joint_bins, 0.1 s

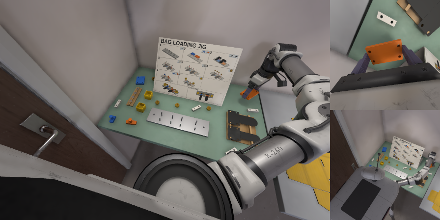R joints 57 102 -102 61 -74 85 -46, 823 -301 897, 1 0 -100, -75 66 -1, 88. Torso joints 594. Base. Camera 241 20 1376, 57 16 -81, 27 -96 0

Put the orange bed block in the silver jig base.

143 131 132 154 127 125 110 181 128 128 128 128
